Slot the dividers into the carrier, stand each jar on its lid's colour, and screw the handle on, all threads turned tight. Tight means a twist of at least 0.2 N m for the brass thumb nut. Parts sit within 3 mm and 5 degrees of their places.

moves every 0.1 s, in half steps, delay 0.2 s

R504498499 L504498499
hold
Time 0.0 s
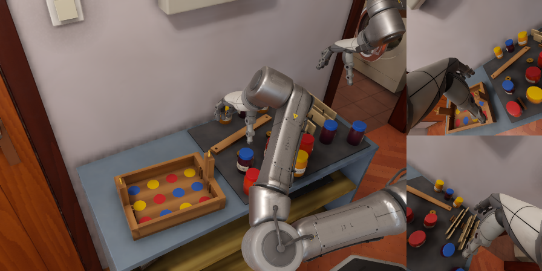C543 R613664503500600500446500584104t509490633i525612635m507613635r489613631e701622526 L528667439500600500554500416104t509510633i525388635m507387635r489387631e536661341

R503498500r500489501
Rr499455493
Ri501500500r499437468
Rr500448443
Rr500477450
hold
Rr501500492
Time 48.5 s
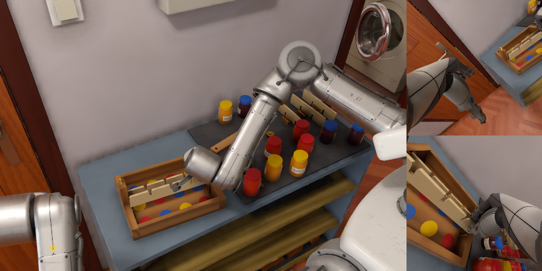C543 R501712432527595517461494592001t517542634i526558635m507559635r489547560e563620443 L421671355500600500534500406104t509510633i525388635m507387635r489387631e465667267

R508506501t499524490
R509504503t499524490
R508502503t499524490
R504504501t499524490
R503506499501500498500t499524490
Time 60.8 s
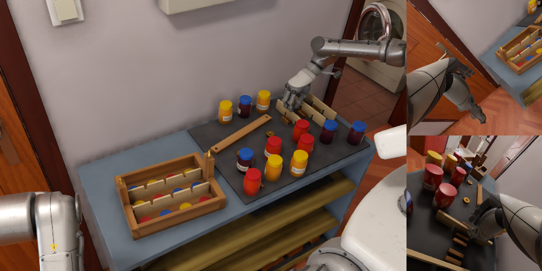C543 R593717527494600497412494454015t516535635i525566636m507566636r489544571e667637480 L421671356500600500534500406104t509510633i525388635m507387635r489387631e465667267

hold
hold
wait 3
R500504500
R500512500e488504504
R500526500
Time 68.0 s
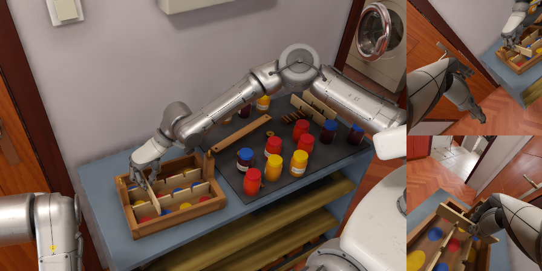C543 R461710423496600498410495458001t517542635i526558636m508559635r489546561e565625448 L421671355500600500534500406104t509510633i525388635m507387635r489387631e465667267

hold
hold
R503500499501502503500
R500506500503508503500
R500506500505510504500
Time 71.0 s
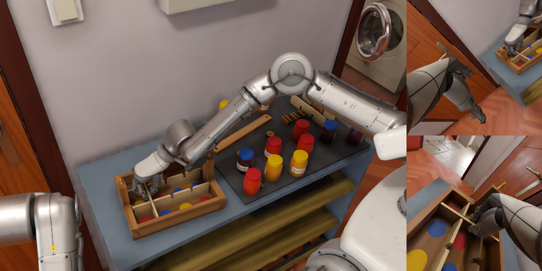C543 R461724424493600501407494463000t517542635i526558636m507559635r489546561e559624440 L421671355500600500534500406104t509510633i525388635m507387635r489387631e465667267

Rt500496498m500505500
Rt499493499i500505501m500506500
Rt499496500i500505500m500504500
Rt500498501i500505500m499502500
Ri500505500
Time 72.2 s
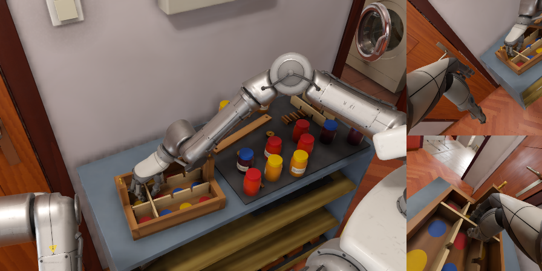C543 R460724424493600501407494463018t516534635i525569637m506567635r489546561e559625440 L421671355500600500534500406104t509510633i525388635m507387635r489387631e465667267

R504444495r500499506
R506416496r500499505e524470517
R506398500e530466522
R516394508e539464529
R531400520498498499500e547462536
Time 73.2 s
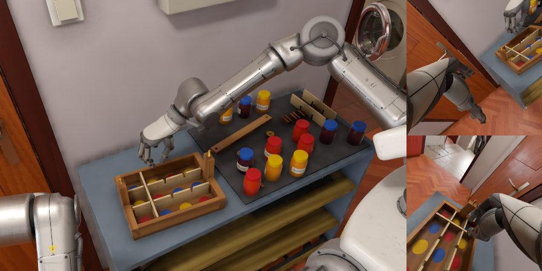C543 R469693430492600501408493462016t516535635i526567636m506567635r489543571e578607452 L421671355500600500534500406104t509510633i525388635m507387635r489387631e465667267

R593514566e581516559
R594516568501498498500e585526560
R594516570501496498500e586532557
R594514568499496497500e588536551
R593514567499496497500e588538545
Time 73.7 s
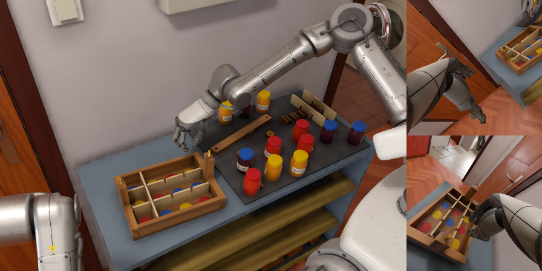C543 R495694450493600501409494460016t516535635i526567636m506567635r489543571e601607467 L420671355500600500534500406104t509510633i525388635m507387635r489387631e465667267

R593514567e590538539
R594516568498498499500e588540534
R593514567498496499500e586540527
R593514567499496497500e582540519
R593514567e578538513
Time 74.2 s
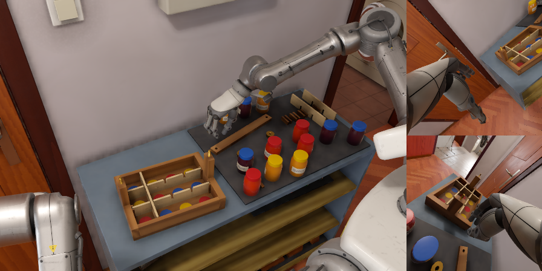C543 R520697468493600500410494457016t516535635i526567636m506567635r489543571e626615478 L421671355500600500534500406104t509510633i525388635m507387635r489387631e465667267

R593514567499498497500e573536509
R593514567499496497500e566530505
R591514567e561528501
R590512569500498500500e558526498
R591512567498496499500e550526497
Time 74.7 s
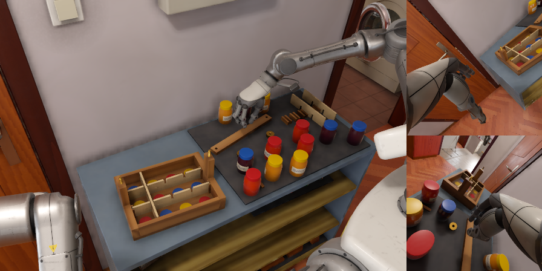C543 R544701486494600499411494454016t516535635i526567636m506567635r489543571e648623481 L421671355500600500534500406104t509510633i525388635m507387635r489387631e465667267

R593512567499496497500e544522495
R591514567e538520495
R591514567501498498500e534520495
R589512566501496498500e525518496
R591512567e518514498
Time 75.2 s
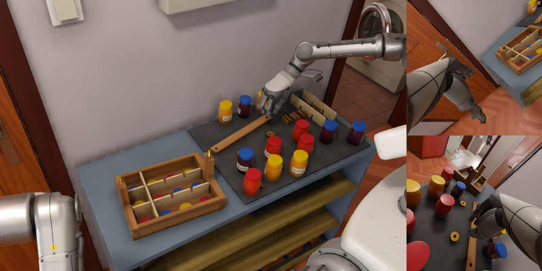C543 R568705504494600498412494452016t516535635i526567636m506567635r489543571e664629479 L421671355500600500534500406104t509510633i525388635m507387635r489387631e465667267

R591512567499498497500
R591514567499498497500
R589516566501496498500
R586520563e490524509
R581526559499498497500e481528510
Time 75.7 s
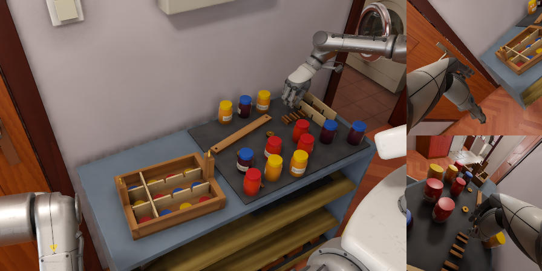C543 R593708523495600498414494450016t516535635i526567636m506567635r489543571e670634478 L421671355500600500534500406104t509510633i525388635m507387635r489387631e465667267

R560530545e476530515
R539532529501498498500e476526513
R519522513
hold
hold
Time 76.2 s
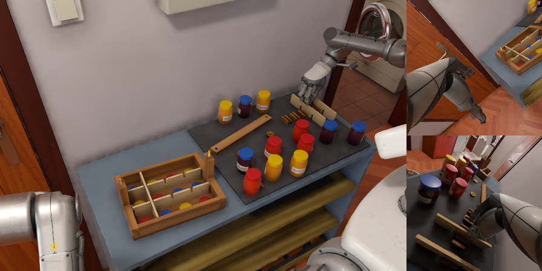C543 R610715536495600497415494448016t516535635i526567636m506567635r489543571e668641480 L421671356500600500534500406104t509510633i525388635m507387635r489387631e465667267

hold
hold
R501498498
R499498497
hold
R499498497
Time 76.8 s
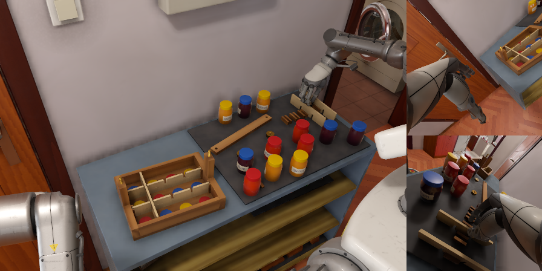C543 R611717537496600497415495448016t516535635i526567636m506567635r489543571e667641481 L421671356500600500534500406104t509510633i525388635m507387635r489387631e465667267

hold
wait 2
R500504500
R501512503
R502526501
R501534498
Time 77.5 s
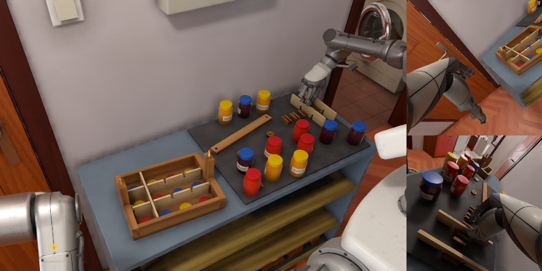C543 R611717537496600497415495448016t516535635i526567636m506567635r489543571e667642481 L421671356500600500534500406104t509510633i525388635m507387635r489387631e465667267

R501528498
R503516499
hold
hold
hold
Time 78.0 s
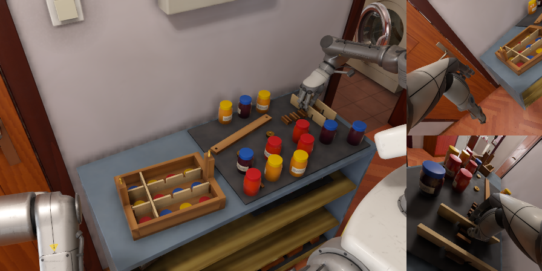C543 R611724538496600497415495448016t516535635i526567636m506567635r489543571e666646482 L421671356500600500534500406104t509510633i525388635m507387635r489387631e465667267

R501500498t501504500i500495500m500497500
R500500500t501506500i500494500m500495500
Ri500494500
Rt501505500i500493500m500495500
R501498498t501505500i500493499m500495500
Rt500500499i499499499m500495500
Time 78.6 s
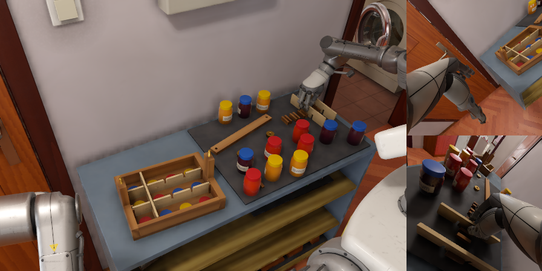C543 R611725538496600497415495448007t517539635i526562636m506563635r489543571e665646482 L421671356500600500534500406104t509510633i525388635m507387635r489387631e465667267

R501498498t501504499i499496499m500499500
R501494498t502514496i498492498m500497498r500500499
R501478498t503523492i497488496m500493496r500500497
R501460498t503527488i496486494m499489493
R498434495t503526489r500500497
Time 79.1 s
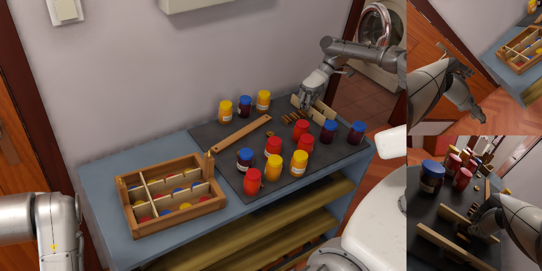C543 R611724538496600497415495448003t517540635i526558636m507560636r489543571e665646482 L421671356500600500534500406104t509510633i525388635m507387635r489387631e465667267

R491414488t503526489i496485494m499488494r500500497
R472410473t503525490r500500497
R452422457t503526490r500500497
R433440444499502502500t503526490r500501497e508464490
R423456436t503526489r500501497e500468494
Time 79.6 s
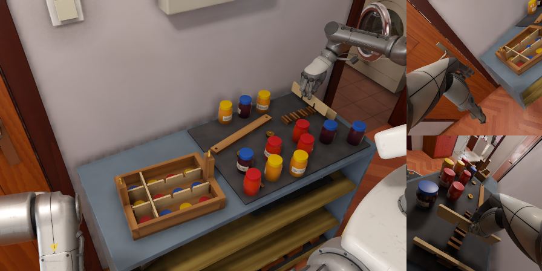C543 R608707535496600498415495448001t517542635i526558636m507559635r489543566e670638479 L421671356500600500534500406104t509510633i525388635m507387635r489387631e465667267

R420470433497502501500t502526489e492478497
R420476433t502526489r500501498e487484500
R418480432500502500500t502525489e482484502
R416480431500504500500t502525489r500501499
R419482430t502525489r500502499
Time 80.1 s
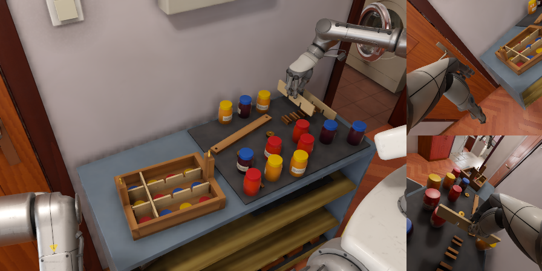C543 R590696521496600497414495449001t517542635i526558637m507559635r489544562e670630477 L421671355500600500534500406104t509510633i525388635m507387635r489387631e465667267

R417482430499502502500t502525489
R418482432t502525489e461484507
R418480432499502502500t502525490e455480507
R418482432t502525490e450484508
R419482430501502503500t502525490e444484507 L503498499
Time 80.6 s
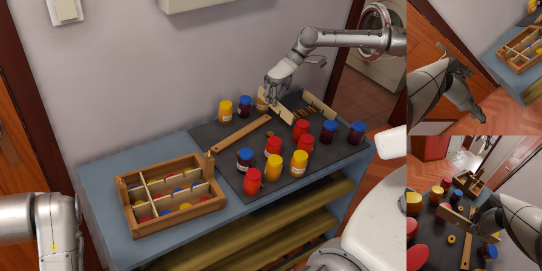C543 R565691501496600497413495451001t517542635i525558637m507559635r489547560e663626479 L421671356500600500534500406104t509510633i525388635m507387635r489387631e465667267

R418482432501502503500t502526489e440482506
R420480433499502502500t502526489i497485494e435482504
R418480432499502502500t502526489e432480501
R418482432499504502500t502526489e426482499
R420482433t502526489i496486494e424476494
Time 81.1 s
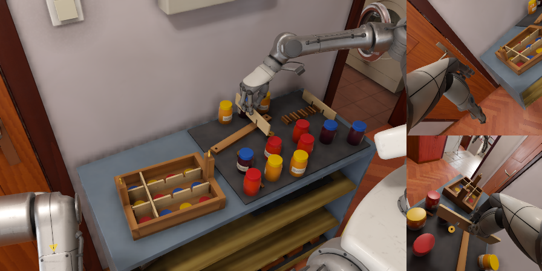C543 R542686482496600497412495453001t517542635i526558636m507559635r489547560e648620480 L421671355500600500534500406104t509510633i525388635m507387635r489387631e465667267

R421482431t502526490
R420480433501502503500t502526490
R420480433t502526489i496486495e418478481
R420480433499502502500t502526489e413476475
R420482433499504502500t502526489
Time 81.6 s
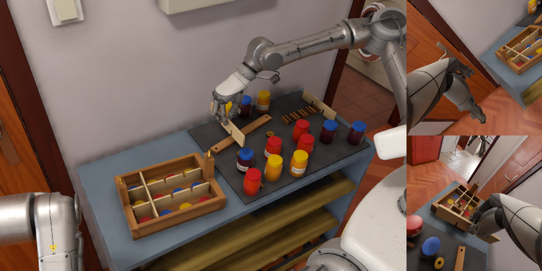C543 R519682464496600498411495455001t517542635i526558636m507559635r489547560e628613478 L421671355500600500534500406104t509510633i525388635m507387635r489387631e465667267

R420482433t502526489
R420482433t502526489e411486464
R420488433502502501500t502526489
R420496433t502526489
R421514435499504502500t502526489e412510455
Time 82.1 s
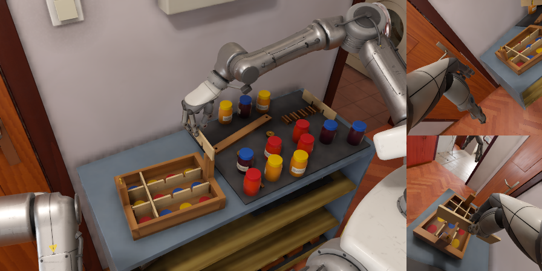C543 R499678448496600497410495456001t517542635i526558637m507559635r489547560e605607470 L421671355500600500534500406104t509510633i525388635m507387635r489387631e465667267

R429534443t502525489e418516456
R456566463t502525489e436528471
R481592482t502525489
R497602497t502526489
R504600501t502526489e468540495
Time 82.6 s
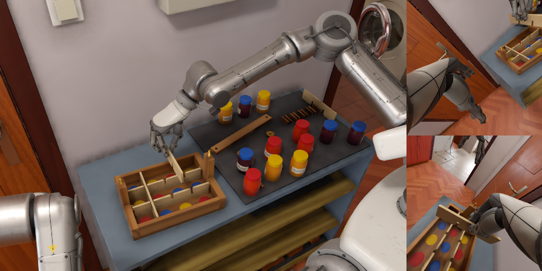C543 R477682431496600497409496458001t517542635i526558637m507559635r489547560e584609458 L420671355500600500534500406104t509510633i525388635m507387635r489387631e465667267

R504582501t502526489e473532492
R504560499t502525489e479526494
R504530499t502525489e488518498
R504508501t502525490e494512500
Rt502525490e497508501
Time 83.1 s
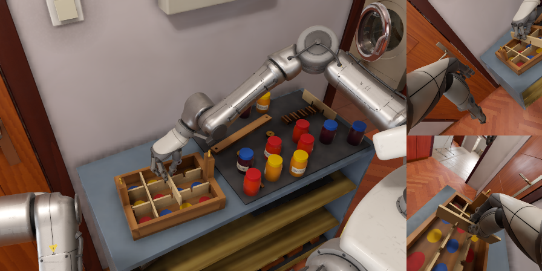C543 R476707430496600497409495458001t517542635i526558637m507559635r489547560e577617457 L421671355500600500534500406104t509510633i525388635m507387635r489387631e465667267

R504498499t502526490
Rt502526489
Rt502526489
R502500501497504501500t502526489
R501502503496506501500t501526489
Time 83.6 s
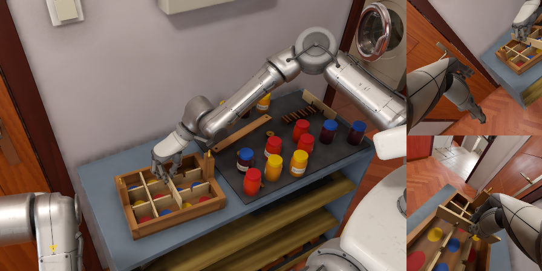C543 R476710430495600497409495458001t517542635i526558637m507559635r489547560e576617457 L421671355500600500534500406104t509510633i525388635m507387635r489387631e465667267

R501504503494508500500t501526489
R499506502494508500500t501526490
R500508500t501526490
R503508499t501526490
R504510499t501526489
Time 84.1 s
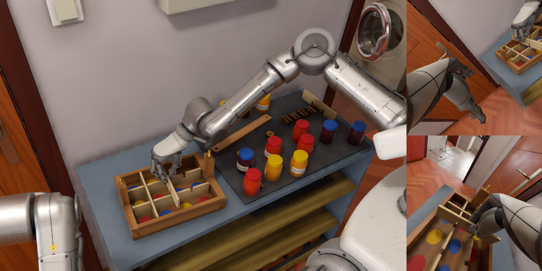C543 R475711430495600493407493464001t517542635i526558637m507559635r489547560e576618456 L421671355500600500534500406104t509510633i525388635m507387635r489387631e465667267

R504510499t501526489
R504510499t501526489
R503510499t501525489
R503512499t501525489i497486494
R503510499t501525489
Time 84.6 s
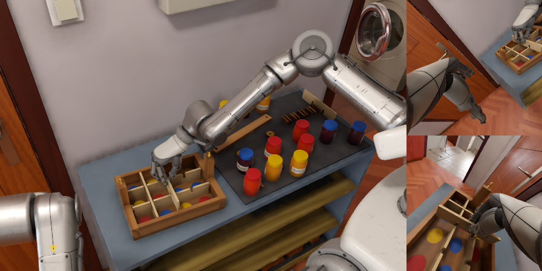C543 R475714430495600493407493464001t517542635i526558637m507559635r489547560e575619456 L421671355500600500534500406104t509510633i525388635m507387635r489387631e465667267

R504510499t501526490i496487495
R504510499t501526490i496489496
R504510499t501526490
R503510499t501525490i496487495
R503510499t501525490
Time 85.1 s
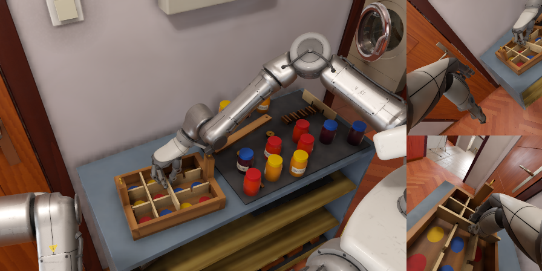C543 R475717430495600493407493464001t517542635i527558637m507559635r489547560e574621456 L421671355500600500534500406104t509510633i525388635m507387635r489387631e465667267

R503512499t502525490
R503516499t502525489
R502516501t502525489
R502518501t502526490
R502522501t502526490
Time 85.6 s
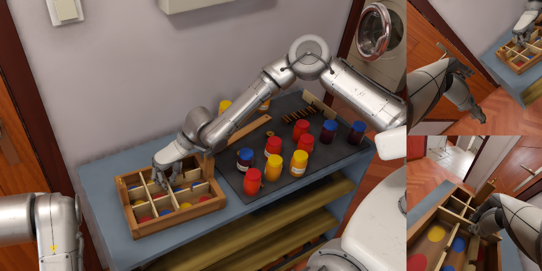C543 R475719430495600493407493464000t517542635i527558637m507559635r489547560e573622455 L421671355500600500534500406104t509510633i525388635m507387635r489387631e465667267

R502524501t503526489i495485494
R502514501t503526489
R504506499t503527489i496485494
Rt503526489
R503502499t503526489
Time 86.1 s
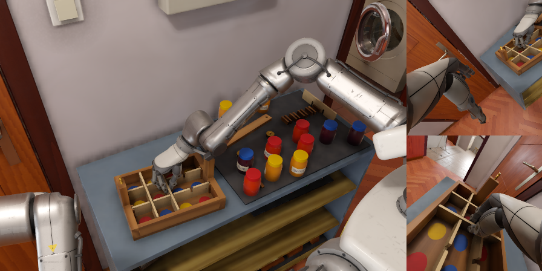C543 R475724430495600493407493464001t517541635i525558637m507559635r489547560e571624455 L420671356500600500534500406104t509510633i525388635m507387635r489387631e465667267

Rt503526489
Rt503526489
Rt499493499i499505501m500505500
Rt499495499m499505500
Rt499496498i499505501m499505500
Rt499492500i500505501m499505500
Rt499496500i501505500m500504500
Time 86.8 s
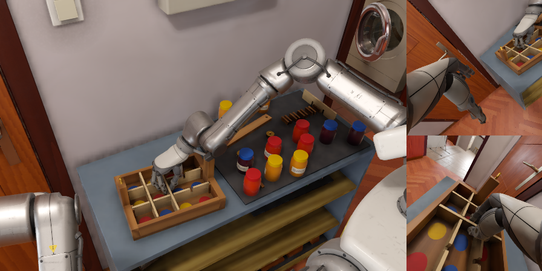C543 R475724430495600493407493464009t516537634i525562637m507563635r489547560e571624454 L420671355500600500534500406104t509510633i525388635m507387635r489387631e465667267

Rt500498501i501505500
Rt500501501i500505501
Ri500505500
Rt500501500i500504500
Ri501504500
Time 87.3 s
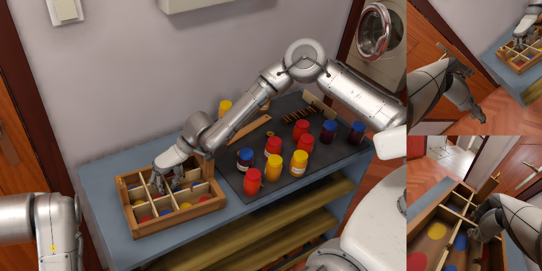C543 R475724430495600493407493464019t516533634i525569638m506567635r489547560e571624454 L421671355500600500534500406104t509510633i525388635m507387635r489387631e465667267

Ri500500499
hold
Ri499497499
Ri499496498
hold
R507498498
hold
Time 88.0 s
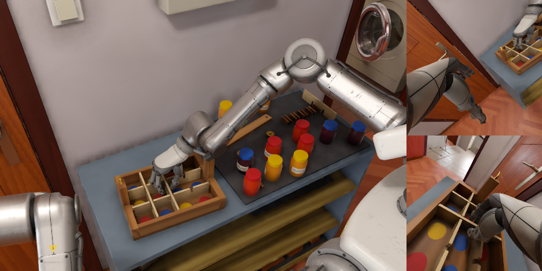C543 R475724430495600493407493464018t516534634i525570637m506567635r489547560e571624454 L421671355500600500534500406104t509510633i525388635m507387635r489387631e465667267

hold
hold
R505472498t500501500i501501500r500497511
R507442498t500506498i501498499m500498499r500497510
R516418508t500501500i501500500m500499500r500498509e539478527
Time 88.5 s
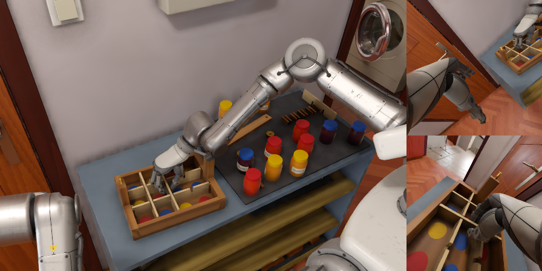C543 R475724430495600493407493464017t516534634i525567635m506567635r489547560e571623454 L421671355500600500534500406104t509510633i525388635m507387635r489387631e465667267

R528412523t500503499i500499500m500499500r500500502e554482539
R546430549t500509497i499496499m500496498r500500498e570494553
R564454570500498500500t501517494i499492498m500492497r500500497e579510563
R575478580t501514496m500494498r500500497e585524565
R578494584t498489504i501504502m500504503r500500503e583530558
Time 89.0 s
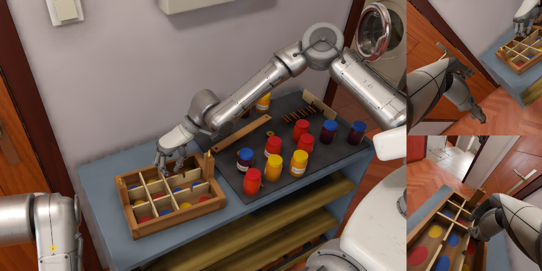C543 R481706436495600494407493464009t517540633i525565635m506565634r489544570e583616462 L421671355500600500534500406104t509510633i525388635m507387635r489387631e465667267

R581504582501498498500e582534551
R582508580501496498500e581540546
R581508580e579538539
R581508580500498500500t500499500e580536533
R582506579500496500500e577536528
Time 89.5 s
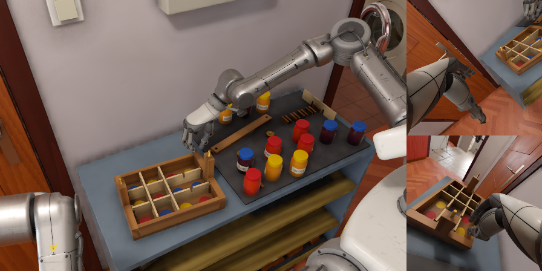C543 R501704458495600494408493462014t516536634i526566636m506566636r489544571e607621476 L421671355500600500534500406104t509510633i525388635m507387635r489387631e465667267

R583508577e573534522
R585508576501498498500e570532517
R586508574501498498500e568528512
R587506572501498498500e563524508
R587506572e560522505
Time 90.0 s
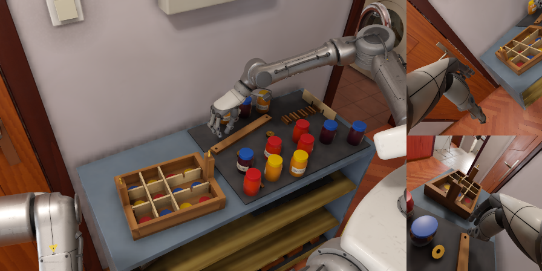C543 R520706477495600494409493460015t516535634i526566636m506566636r489544572e630629483 L421671355500600500534500406104t509510633i525388635m507387635r489387631e465667267

R589508572502498501500e559522502
R589508571502496501500e553520500
R590506569e547516498
R591506567501498498500
R591508565501498498500
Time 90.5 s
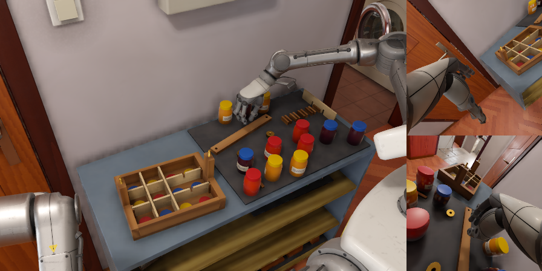C543 R544708497495600495410493458015t516535634i526566636m506566636r489544572e648634484 L421671355500600500534500406104t509510633i525388635m507387635r489387631e465667267

R591508565501498498500
R594508564501498498500e529512496
R595506562500498500500e525506494
R595506560502498501500
R595506560503498499500
